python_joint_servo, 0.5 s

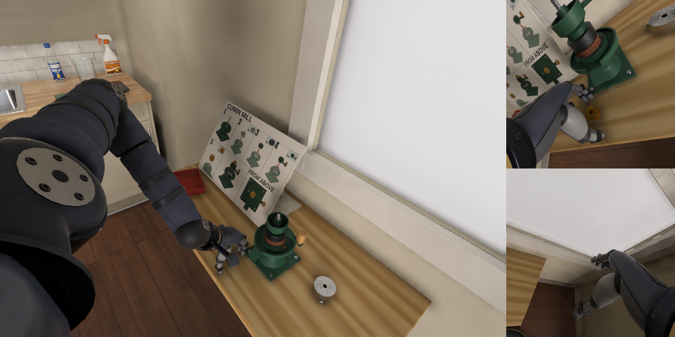R joints 112 12 -73 83 -107 102 -112, 546 18 549, 0 0 -100, 100 0 0, 96, tips 15 -12 123, 21 106 124, 4 106 125, -13 107 122, -28 104 102. L joints 39 86 -100 118 -5 -50 121, 320 448 16, 0 0 -100, -86 -52 0, 70, tips 15 -4 124, 23 -89 125, 7 -89 125, -10 -41 64, -22 -40 57. Torso joints 869. Camera 195 12 661, 30 75 -59, 94 -34 5
right.servo_j([1.955, 0.202, -1.269, 1.455, -1.860, 1.779, -1.958])
right.gripper.move(0.096)
right.move_thumb(0.015, -0.012, 0.123)
right.move_index(0.021, 0.106, 0.124)
right.move_middle(0.004, 0.106, 0.125)
right.move_ring(-0.013, 0.107, 0.122)
right.move_little(-0.028, 0.104, 0.102)
left.servo_j([0.673, 1.499, -1.747, 2.054, -0.086, -0.871, 2.113])
left.gripper.move(0.070)
left.move_thumb(0.015, -0.004, 0.124)
left.move_index(0.023, -0.089, 0.125)
left.move_middle(0.007, -0.089, 0.125)
left.move_ring(-0.010, -0.041, 0.064)
left.move_little(-0.022, -0.040, 0.057)
torso.move(0.869)

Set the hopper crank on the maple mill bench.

right.servo_j([1.955, 0.204, -1.269, 1.458, -1.859, 1.780, -1.957])
left.servo_j([0.720, 1.645, -1.674, 2.209, 0.055, -0.880, 1.965])
left.gripper.move(0.069)
left.move_thumb(0.015, -0.005, 0.124)
left.move_index(0.024, -0.088, 0.125)
left.move_middle(0.007, -0.090, 0.125)
left.move_ring(-0.010, -0.040, 0.065)
left.move_little(-0.022, -0.039, 0.059)
